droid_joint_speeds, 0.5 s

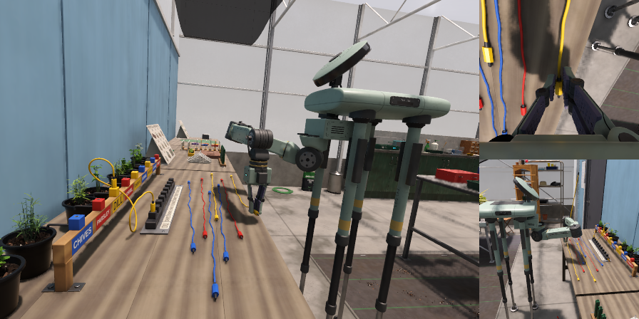R joints 32 102 -80 133 106 -88 -2, 500 209 870, 0 3 -100, -97 -23 0, 12. Torso joints 612. Base. Camera 682 1023 1174, -14 -98 -16, -99 13 8

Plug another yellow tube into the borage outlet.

[0.17, 0.17, 0.33, -0.23, 0.10, -0.55, -1.11, 1.00, 0.001, 0.000, 0.000, 0.000]
